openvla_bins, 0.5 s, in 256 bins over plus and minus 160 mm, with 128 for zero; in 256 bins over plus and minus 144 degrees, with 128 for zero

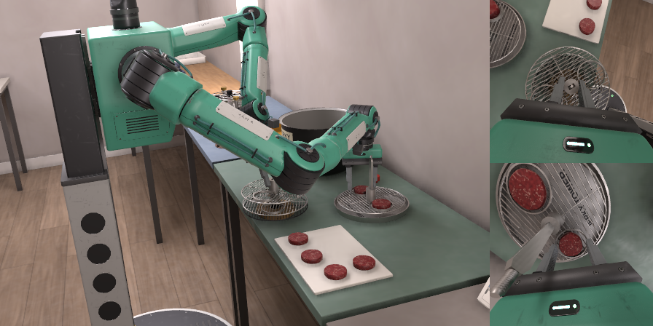R 344 67 1583, 8 94 34, -99 2 15, 58. L 82 52 1536, 28 94 -22, -92 20 -33, 27. Base. Camera 677, -8 -94 -34

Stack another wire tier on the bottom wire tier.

119 97 122 128 128 128 138 128 128 128 128 128 128 40 128 128 128
